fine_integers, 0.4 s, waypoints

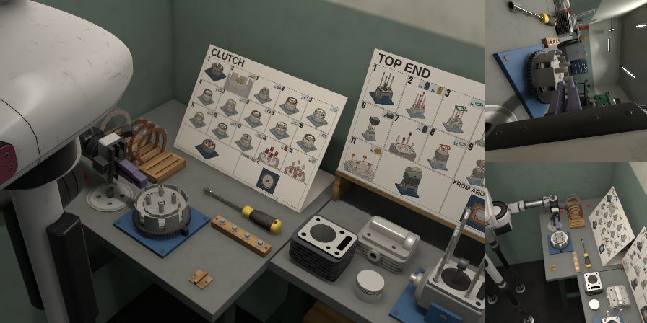R 562 59 891, -19 -97 -18, -3 -17 98, 6. Base. Camera -182 -522 1643, 74 33 -59, 45 -89 6
56201,5864,89102,17435,-1616,-1437,626,0,0,0

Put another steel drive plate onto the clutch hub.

56371,7017,90368,17434,-1633,-1444,813,-6,2,0
